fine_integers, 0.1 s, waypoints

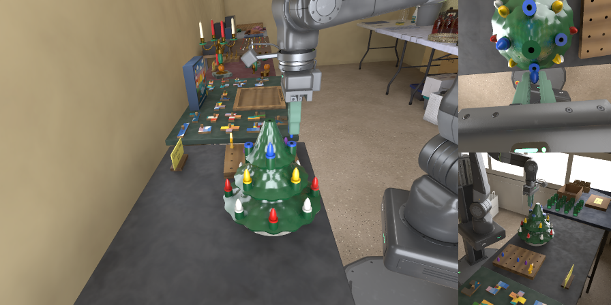R 405 148 241, 0 0 -100, 33 -94 0, 13. Base. Camera 300 649 478, 40 -77 -50, -90 -42 -9
40470,14813,24147,30942,5251,-1,1277,0,0,0

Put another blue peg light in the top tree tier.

40463,14839,22675,30938,5250,-8,0,-14,2,1
